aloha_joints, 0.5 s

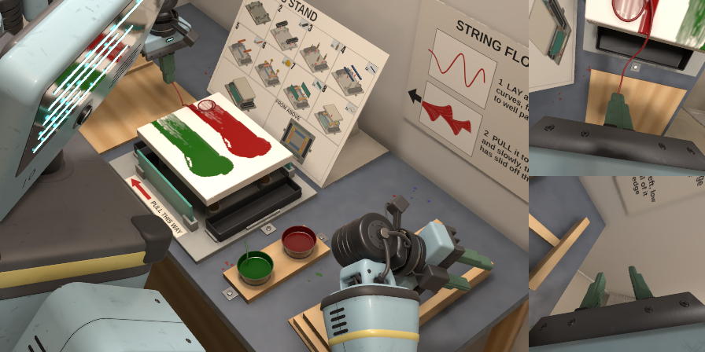R joints 73 40 -46 113 3 -95 -23, 619 -313 156, 76 -41 -50, 44 -24 87, 42. L joints 129 61 -109 81 97 -82 -72, 545 466 112, 0 0 -100, -100 0 0, 0. Torso joints 401. Base. Camera -26 -648 995, 43 58 -69, 80 -60 -1
[2.245, 1.073, -1.902, 1.410, 1.688, -1.436, -1.258, 0.00, 1.267, 0.691, -0.795, 1.973, 0.048, -1.664, -0.397, 0.38, 0.401, 0.000, 0.000, 0.000]

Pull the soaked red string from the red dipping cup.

[2.244, 1.095, -1.903, 1.337, 1.691, -1.443, -1.351, 0.00, 1.269, 0.691, -0.794, 1.974, 0.049, -1.666, -0.398, 0.38, 0.400, 0.000, 0.000, 0.000]
